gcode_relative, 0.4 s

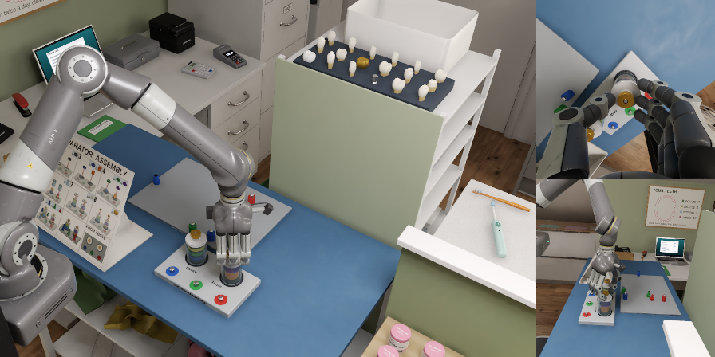R 469 -321 132, 0 0 -100, -85 -52 0, 33, tips 0 -29 176, 30 27 178, 0 27 178, -30 27 178. Base. Camera -502 -842 1274, 71 31 -63, 44 -90 4

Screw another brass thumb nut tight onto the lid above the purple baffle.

G91 G1 X0.4 Y0.2 Z0.0 A-0.1 B0.1 C46.3 S33.5
